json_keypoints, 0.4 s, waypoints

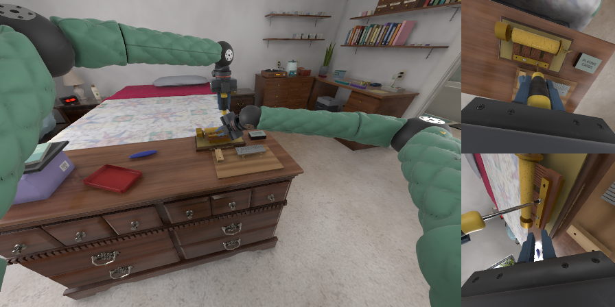R 804 -22 113, 60 56 -58, -42 -40 -82, 14. L 863 -49 215, 0 0 -100, 18 -98 0, 29. Base. Head -6 35. Camera 143 -10 461, 81 -8 -58, -10 -100 0
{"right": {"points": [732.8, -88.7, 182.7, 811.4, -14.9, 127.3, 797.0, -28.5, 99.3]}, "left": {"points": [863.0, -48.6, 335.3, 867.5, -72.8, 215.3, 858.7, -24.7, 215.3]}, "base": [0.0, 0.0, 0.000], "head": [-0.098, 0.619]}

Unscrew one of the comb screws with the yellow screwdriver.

{"right": {"points": [732.7, -88.5, 182.8, 811.4, -14.7, 127.4, 796.9, -28.3, 99.4]}, "left": {"points": [858.0, -15.4, 345.4, 859.9, -25.1, 225.4, 856.2, -5.4, 225.4]}, "base": [0.0, 0.2, 0.000]}
